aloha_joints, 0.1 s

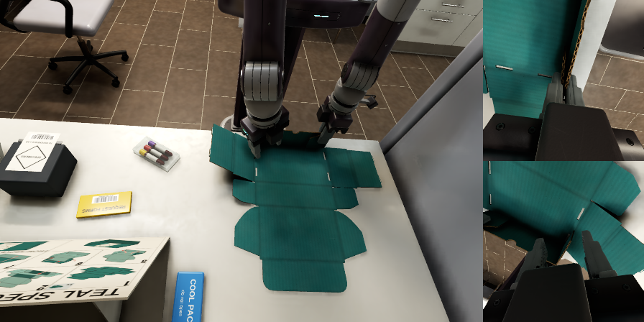R joints -8 50 23 73 20 43 -41, 492 -74 120, -14 21 -97, 53 -81 -26, 52. L joints -13 45 29 99 0 6 -77, 398 114 54, 1 0 -100, -100 -1 -1, 9. Torso joints 750. Base. Camera 872 -184 607, -56 8 -83, 0 99 10
[-0.218, 0.793, 0.511, 1.722, -0.003, 0.101, -1.337, 0.09, -0.145, 0.868, 0.401, 1.267, 0.349, 0.744, -0.709, 0.56, 0.750, 0.000, 0.000, 0.000]

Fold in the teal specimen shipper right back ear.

[-0.218, 0.798, 0.509, 1.718, 0.005, 0.106, -1.346, 0.00, -0.057, 0.931, 0.360, 1.191, 0.449, 0.792, -0.573, 0.56, 0.750, 0.000, 0.000, 0.000]
